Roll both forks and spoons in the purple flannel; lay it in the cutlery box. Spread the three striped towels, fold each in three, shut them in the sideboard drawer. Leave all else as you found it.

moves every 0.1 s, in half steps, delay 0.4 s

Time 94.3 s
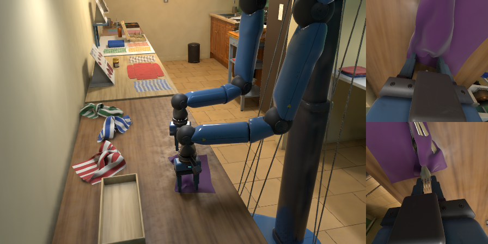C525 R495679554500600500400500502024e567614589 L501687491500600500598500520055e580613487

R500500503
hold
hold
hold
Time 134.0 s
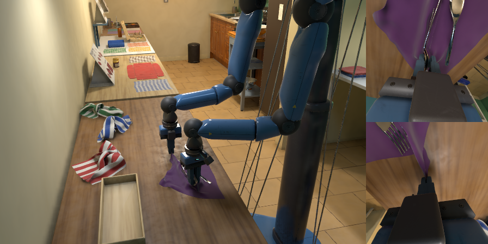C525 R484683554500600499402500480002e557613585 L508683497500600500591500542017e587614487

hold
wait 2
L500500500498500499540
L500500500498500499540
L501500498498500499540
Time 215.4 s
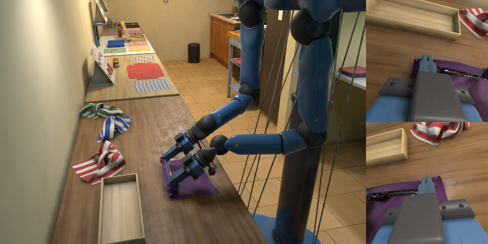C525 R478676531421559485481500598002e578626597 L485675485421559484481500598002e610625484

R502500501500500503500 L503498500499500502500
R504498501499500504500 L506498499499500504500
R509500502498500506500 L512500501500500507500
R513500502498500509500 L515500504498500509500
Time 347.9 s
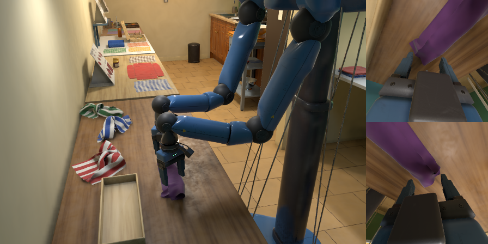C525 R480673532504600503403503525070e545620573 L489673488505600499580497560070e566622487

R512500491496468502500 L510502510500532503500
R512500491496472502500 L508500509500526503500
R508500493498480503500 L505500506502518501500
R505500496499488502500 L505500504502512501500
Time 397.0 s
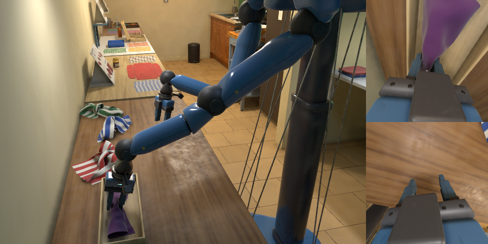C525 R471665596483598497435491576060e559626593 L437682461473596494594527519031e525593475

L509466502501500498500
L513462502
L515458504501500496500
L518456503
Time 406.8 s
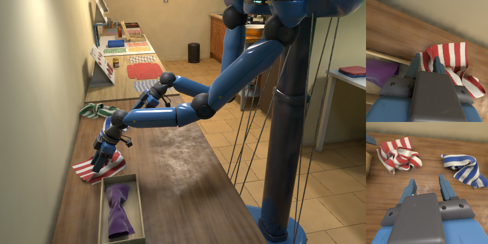C525 R441648580431571486463482591060e552635611 L409671507448585490466491594037e519612510

R500500500e486528495 Le500530500
Re490522497 Le500524500
L500502500
R502500501e496508499 Le500508500
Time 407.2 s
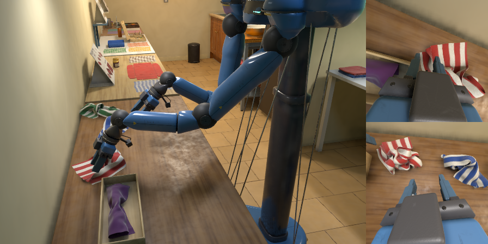C525 R441647580431571486463482591060e550642610 L409671507448585490466491594037e519619510

hold
R500500500 L502500501
hold
hold
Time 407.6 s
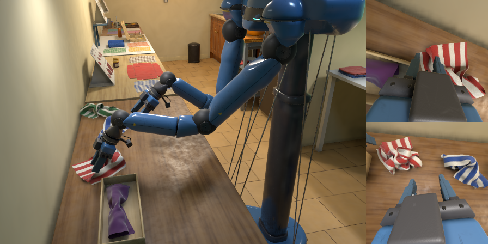C525 R441647580431571486463482591060e547647609 L409671507448585490466491594037e519624510

L496510499502498501497
L491520498502496501500
L486532499504494501500
L483540500504494501500
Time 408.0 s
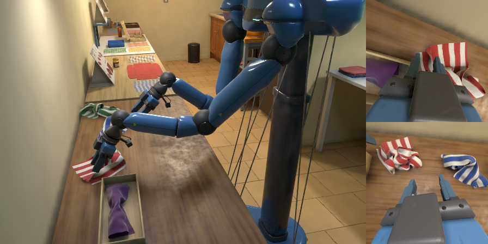C525 R441647580431571486463482591060e547647609 L409671507448585490466491594037e519624510

L488540499504494501500
L494532498
L498528499
L498522499
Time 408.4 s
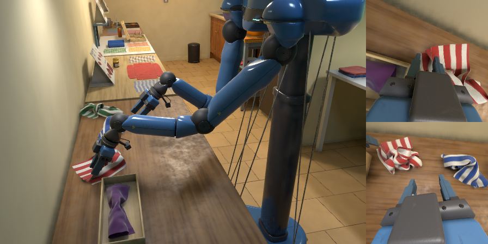C525 R441648580431571486463482591060e547647609 L406677507448585490463489592034e516621510

L500514500
L500510500
hold
hold
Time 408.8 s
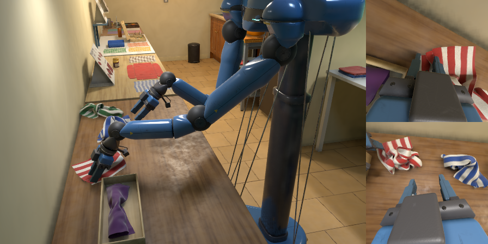C525 R441648580431571486463482591060e547647609 L405684507448585490461487591034e514619510

hold
L502510501501498498496
hold
hold
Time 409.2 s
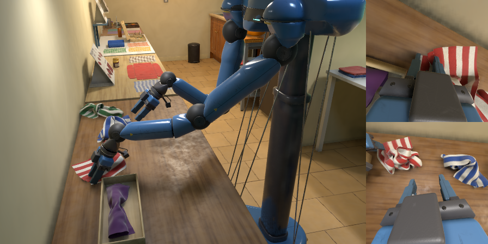C525 R441647580431571486463482591060e547647609 L404685507448585490461487591034e513618510

L502510501500502500496
L502510501500502500496
L502510501501500498496
L502510501503500500496
L502508501503500500496
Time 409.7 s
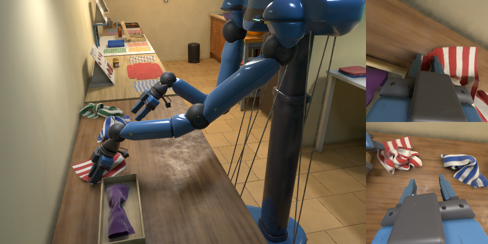C525 R441647580431571486463482591060e547647609 L404685507448585489461487591030e513618510

L503508500501500498496
L502508501501500498496
L502508501501500498496
L502508501500500500496
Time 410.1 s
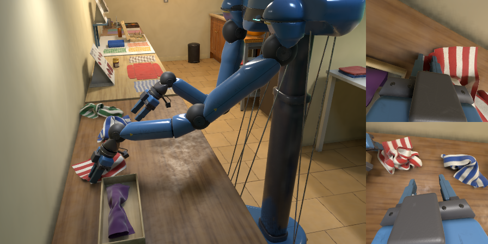C525 R441647580431571486463482591060e547647609 L404685507447584490461487591019e513619510

L502508501500500500496
L502508501501500498497
hold
L503506500501500498497
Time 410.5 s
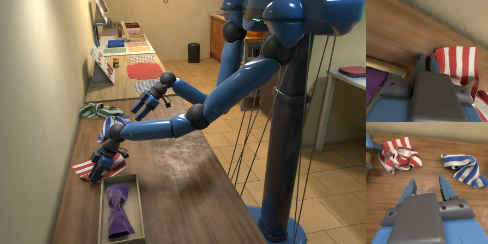C525 R441647580431571486463482591060e547647609 L404685507448585490461487591014e513618510

hold
L502506501
hold
hold
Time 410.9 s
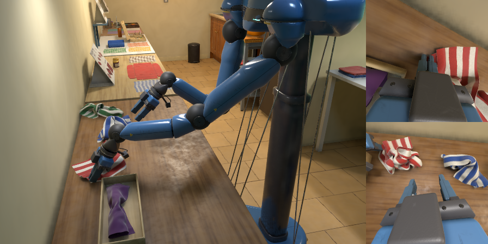C525 R441647580431571486463482591060e547647609 L404685507447584490461487591007e513618510

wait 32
L502506497
L503506492
L504506485
L504506478
L505506476
L505506476
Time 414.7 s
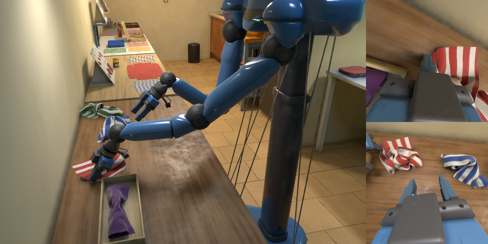C525 R441647580431571486463482591060e547647609 L404685506447584490461487591000e513619510

L505504476
L505504476
L503504482
L501504488
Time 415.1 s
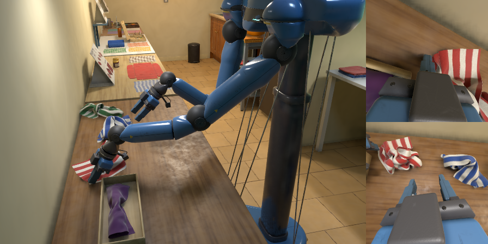C525 R441648580431571486463482591060e547647609 L405685503447584490461486591000e514619508

L502504494
L502504497
hold
hold
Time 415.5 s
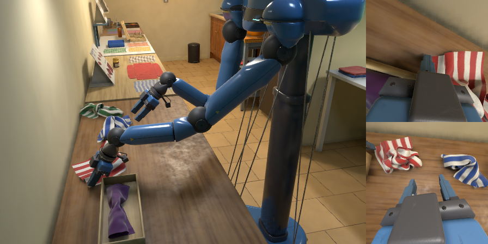C525 R441648580431571486463482591060e547647609 L405685498448585490461486591000e514620506

hold
L502504494
L503504490
L505504484
L506504479
L504504478
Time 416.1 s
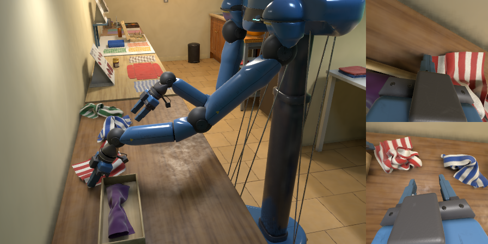C525 R441648580431571486463482591060e547647609 L405685497448585490461486591000e514620505

L503504480
L503504482
L504504488
L503504492
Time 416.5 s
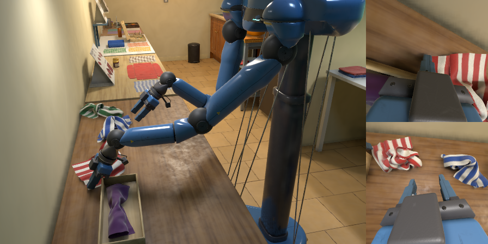C525 R441648580431571486463482591060e547647609 L406685494448585490461486591000e515620504

hold
hold
hold
L502498501
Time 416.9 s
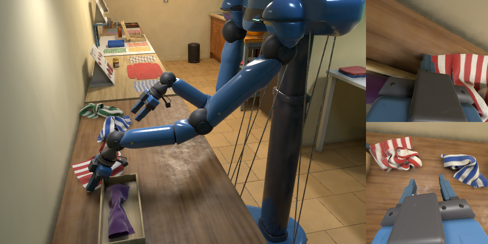C525 R441648580431571486463482591060e547647609 L406685491448585490461486591000e515620503

L499490504498500499500
L496484509496498499500
L493482512494496501500
L491486516487492500500
L490490517483486500500
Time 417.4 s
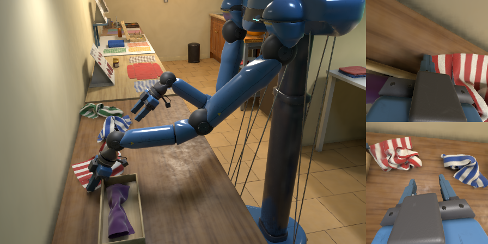C525 R441648580431571486463482591060e547647609 L406685491448585490461487591000e515621503

L492492517484488501500
L495496514487492500500
L497498508
hold
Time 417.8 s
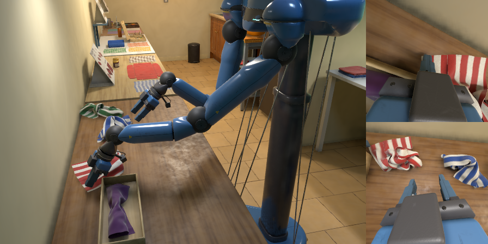C525 R441648580431571486463482591060e547647609 L404682494449584481456493590000e514619505

L501500498
hold
L500500500500500500540
L498500503500500500540
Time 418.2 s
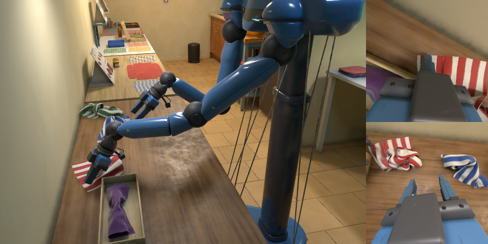C525 R441648580431571486463482591060e547647609 L403681496450582472452500587000e511616510

L495500506500500500540
L493502510500500500540
L493506510500500500538
L495508506
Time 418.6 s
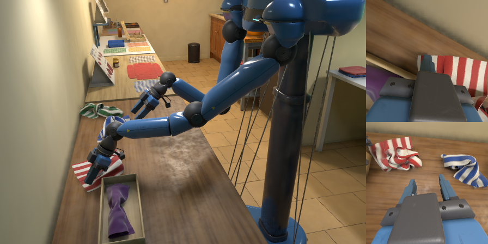C525 R441648580431571486463482591060e547647609 L403681496450582472452500587000e511616510

L498510503
L499512502
L499512502
L499510502
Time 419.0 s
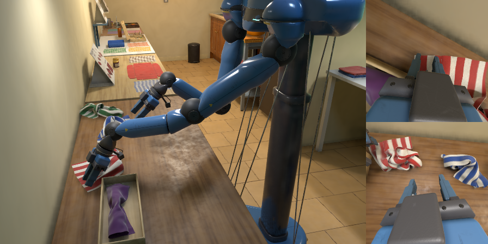C525 R441648580431571486463482591060e547647609 L402682498450582472452500587042e508612511

L500508500
hold
hold
hold
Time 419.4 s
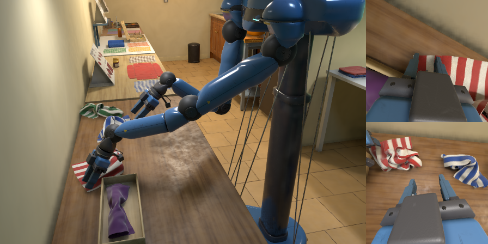C525 R441648580431571486463482591060e547647609 L401685499450582472452500587042e506610511

L503506500500500500496
hold
hold
hold
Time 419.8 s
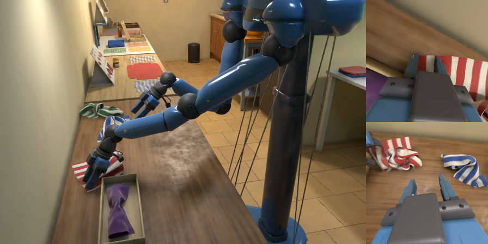C525 R441648580431571486463482591060e547647609 L401685498449582472452500587042e505608511

hold
L503506500501500498496
hold
L503506500501498498496
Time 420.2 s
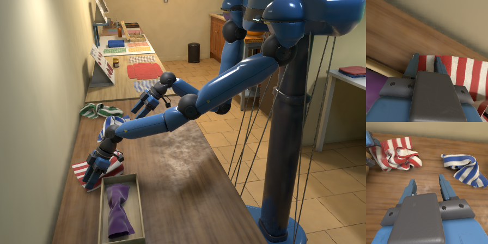C525 R441648580431571486463482591060e547647609 L401685499449581472452500588039e506609511

hold
L502506501501500498496
hold
L503506500500500500496
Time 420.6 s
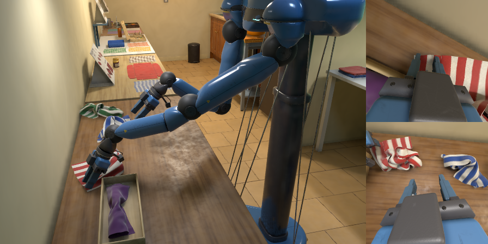C525 R441648580431571486463482591060e547647609 L401685498449582472451500587030e506609511

hold
L503506500501500498496
hold
L501506498501500498496
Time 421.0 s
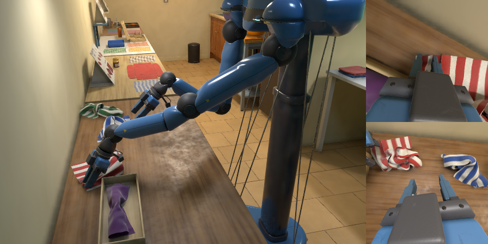C525 R441648580431571486463482591060e547647609 L401685499449582472451500587022e505608511

hold
L503506500500500500496
hold
L503506500500500500497
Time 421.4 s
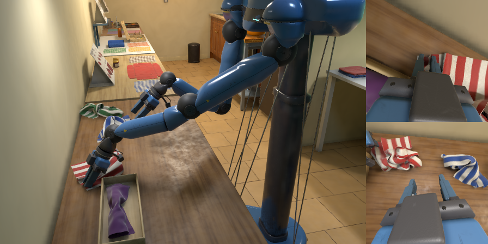C525 R441647580431571486463482591060e547647609 L401685499450582472451500587015e505608511

hold
L502506501501500498497
hold
hold
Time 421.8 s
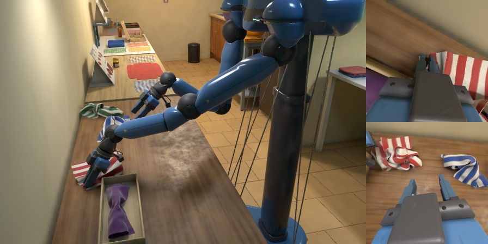C525 R441647580431571486463482591060e547647609 L401685498449581472451500587007e505609511

hold
hold
L503502500500500500490
L503496500
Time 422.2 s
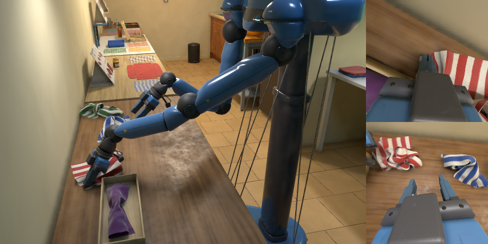C525 R441647580431571486463482591060e547647609 L401685499450582472451500587003e505608511

L502484501499502502500
L502472504498504506500
L505460506498504506500
L508450509498504506500
L511440516494506511500
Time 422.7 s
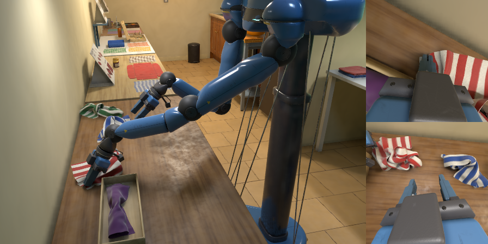C525 R441648580431571486463482591060e547647609 L401684499449581472452500588003e508612511

L512434524492508514500
L515424534492510517500
L518416539492510517500
L523412542492510517500
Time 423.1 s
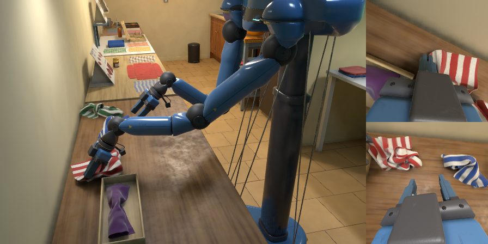C525 R441648580431571486463482591060e547647609 L403674500444578472455499589003e514619511

L524410545494510515500
L526412539494510515500
L528414533492510517500
L528416529494508518500
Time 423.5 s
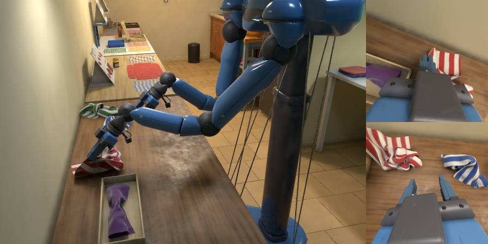C525 R441648580431571486463482591060e547647609 L407657508433569473462499592003e523628514

L531416528494508518500
L534416528494508518500
L536418529494508518500
L538416526496508519500
